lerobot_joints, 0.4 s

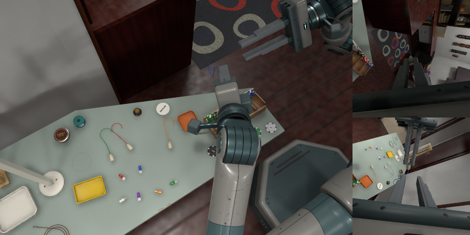R joints 61 -12 -41 110 52 -73 131, 501 312 351, 17 95 -26, 56 13 82, 30. L joints -28 78 66 132 -77 63 113, 478 396 339, 73 -48 -48, 55 1 84, 13. Torso joints 608. Camera 218 704 1007, 31 -19 -93, -53 -85 0
{"right_j1.pos": 60.9, "right_j2.pos": -11.7, "right_j3.pos": -41.1, "right_j4.pos": 109.9, "right_j5.pos": 52.0, "right_j6.pos": -73.3, "right_j7.pos": 130.6, "right_grip.pos": 23, "left_j1.pos": -27.7, "left_j2.pos": 78.3, "left_j3.pos": 65.8, "left_j4.pos": 132.3, "left_j5.pos": -76.8, "left_j6.pos": 63.0, "left_j7.pos": 113.2, "left_grip.pos": 10, "t1.pos": 607.7}

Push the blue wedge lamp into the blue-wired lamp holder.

{"right_j1.pos": 62.3, "right_j2.pos": -11.6, "right_j3.pos": -43.8, "right_j4.pos": 107.5, "right_j5.pos": 52.1, "right_j6.pos": -69.8, "right_j7.pos": 131.1, "right_grip.pos": 23, "left_j1.pos": -27.6, "left_j2.pos": 80.3, "left_j3.pos": 64.9, "left_j4.pos": 134.2, "left_j5.pos": -78.1, "left_j6.pos": 57.7, "left_j7.pos": 123.3, "left_grip.pos": 0, "t1.pos": 607.7}
